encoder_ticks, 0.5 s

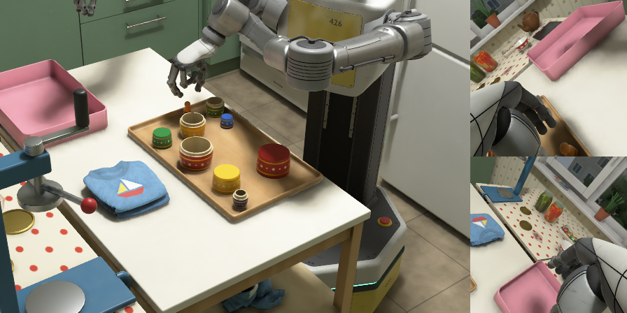R joints 24 129 -3 120 115 -58 34, 493 -443 315, 0 0 -100, 100 0 0, 104, tips 9 -10 133, 25 112 135, 7 113 135, -11 113 131. L joints 100 10 -78 120 57 -89 103, 406 -245 90, 0 0 -100, -87 50 0, 38, tips 14 -24 134, 25 -78 135, 6 -77 135, -11 -44 71. Torso joints 492. Camera 1885 824 1127, -70 -43 -57, -54 84 3
2317,3518,2013,3414,3351,1391,2430,104,9,-10,133,25,112,135,7,113,135,-11,113,131,3186,2163,1165,3412,2694,1041,3216,38,14,-24,134,25,-78,135,6,-77,135,-11,-44,71,492

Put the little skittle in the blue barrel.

2317,3518,2014,3413,3351,1391,2430,104,9,-10,133,25,112,135,7,113,135,-11,113,131,3173,2157,1147,3413,2673,1044,3224,22,16,-33,134,25,-69,135,6,-69,135,-11,-44,72,492
